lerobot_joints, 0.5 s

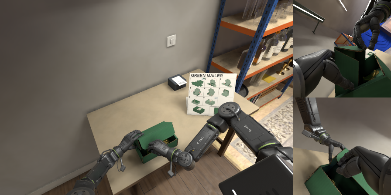R joints 79 27 -117 122 -18 -73 108, 481 29 911, 57 27 -77, 70 32 64, 4, tips 12 30 104, 18 49 106, 4 45 104, -10 39 99, -22 48 91. L joints 80 35 -123 70 43 55 39, 570 58 904, 19 -79 -58, -15 57 -81, 76, tips 13 3 105, 17 -87 105, 4 -84 105, -11 -85 103, -23 -84 88. Torso joints 711. Base. Camera 106 198 1672, 66 -31 -68, -48 -87 -8
{"right_j1.pos": 79.1, "right_j2.pos": 27.5, "right_j3.pos": -116.6, "right_j4.pos": 122.0, "right_j5.pos": -18.0, "right_j6.pos": -73.0, "right_j7.pos": 108.0, "right_grip.pos": 5, "right_thumb_x.pos": 12.5, "right_thumb_y.pos": 30.1, "right_thumb_z.pos": 104.3, "right_index_x.pos": 18.2, "right_index_y.pos": 48.5, "right_index_z.pos": 105.6, "right_middle_x.pos": 3.8, "right_middle_y.pos": 44.5, "right_middle_z.pos": 103.7, "right_ring_x.pos": -9.6, "right_ring_y.pos": 39.4, "right_ring_z.pos": 98.8, "right_little_x.pos": -22.3, "right_little_y.pos": 48.5, "right_little_z.pos": 91.3, "left_j1.pos": 80.4, "left_j2.pos": 34.6, "left_j3.pos": -122.8, "left_j4.pos": 69.7, "left_j5.pos": 43.0, "left_j6.pos": 54.7, "left_j7.pos": 39.4, "left_grip.pos": 95, "left_thumb_x.pos": 12.7, "left_thumb_y.pos": 3.4, "left_thumb_z.pos": 104.9, "left_index_x.pos": 16.7, "left_index_y.pos": -87.2, "left_index_z.pos": 104.8, "left_middle_x.pos": 3.5, "left_middle_y.pos": -83.9, "left_middle_z.pos": 105.2, "left_ring_x.pos": -10.7, "left_ring_y.pos": -84.6, "left_ring_z.pos": 102.6, "left_little_x.pos": -23.4, "left_little_y.pos": -83.5, "left_little_z.pos": 88.2, "t1.pos": 711.0, "forward.pos": 0.0, "left.pos": 0.0, "turn_left.pos": 0.0}

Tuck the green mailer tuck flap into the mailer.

{"right_j1.pos": 76.0, "right_j2.pos": 29.3, "right_j3.pos": -115.6, "right_j4.pos": 121.6, "right_j5.pos": -23.4, "right_j6.pos": -71.1, "right_j7.pos": 107.1, "right_grip.pos": 37, "right_thumb_x.pos": 12.4, "right_thumb_y.pos": 19.6, "right_thumb_z.pos": 104.3, "right_index_x.pos": 17.4, "right_index_y.pos": 58.7, "right_index_z.pos": 105.1, "right_middle_x.pos": 3.3, "right_middle_y.pos": 67.9, "right_middle_z.pos": 104.6, "right_ring_x.pos": -9.8, "right_ring_y.pos": 68.8, "right_ring_z.pos": 102.1, "right_little_x.pos": -22.6, "right_little_y.pos": 67.2, "right_little_z.pos": 91.0, "left_j1.pos": 78.8, "left_j2.pos": 33.9, "left_j3.pos": -122.6, "left_j4.pos": 68.3, "left_j5.pos": 42.9, "left_j6.pos": 55.6, "left_j7.pos": 38.3, "left_grip.pos": 99, "left_thumb_x.pos": 14.2, "left_thumb_y.pos": 29.8, "left_thumb_z.pos": 94.5, "left_index_x.pos": 20.0, "left_index_y.pos": -79.1, "left_index_z.pos": 105.9, "left_middle_x.pos": 3.3, "left_middle_y.pos": -84.0, "left_middle_z.pos": 105.2, "left_ring_x.pos": -10.7, "left_ring_y.pos": -84.8, "left_ring_z.pos": 102.5, "left_little_x.pos": -23.4, "left_little_y.pos": -83.7, "left_little_z.pos": 88.2, "t1.pos": 711.4, "forward.pos": 0.0, "left.pos": 0.1, "turn_left.pos": 0.0}
